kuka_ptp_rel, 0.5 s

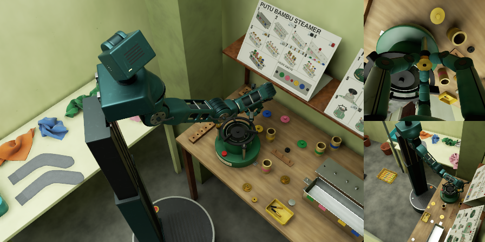R joints -16 47 42 38 -103 73, 552 207 206, 0 0 -100, 61 -79 0, 21, tips 0 -17 152, 16 9 151, -17 10 151. Torso joints 845. Base. Camera 111 -838 1648, 5 61 -79, 97 -22 -11

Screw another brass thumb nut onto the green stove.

PTP_REL {A1 0.55, A2 -6.36, A3 10.21, A4 2.04, A5 9.76, A6 18.48}
GRIP(6.0)
